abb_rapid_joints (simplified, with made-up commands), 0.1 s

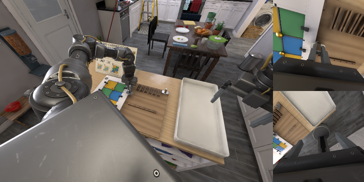R joints 145 -4 -133 106 -31 42 -159, 456 -25 1305, 0 0 -100, 0 -100 0, 110. L joints 74 66 -98 93 -68 -7 -36, 438 510 976, 0 0 -100, 47 -88 0, 15. Torso joints 921. Base. Head 48 50. Camera 102 57 1613, 43 48 -77, 74 -67 0
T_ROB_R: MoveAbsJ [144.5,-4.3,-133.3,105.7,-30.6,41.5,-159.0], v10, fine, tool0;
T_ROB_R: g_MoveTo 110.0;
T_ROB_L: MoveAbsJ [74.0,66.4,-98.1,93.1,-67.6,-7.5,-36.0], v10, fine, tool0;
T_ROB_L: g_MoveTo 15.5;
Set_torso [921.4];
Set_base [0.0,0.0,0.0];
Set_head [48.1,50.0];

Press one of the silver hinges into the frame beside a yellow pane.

T_ROB_R: MoveAbsJ [144.5,-4.3,-133.3,105.7,-30.5,41.5,-159.1], v10, fine, tool0;
T_ROB_L: MoveAbsJ [73.5,69.1,-96.9,89.8,-67.7,-5.7,-31.7], v200, fine, tool0;
T_ROB_L: g_MoveTo 0.0;
Set_base [0.0,0.1,0.0];
Set_head [48.0,49.9];
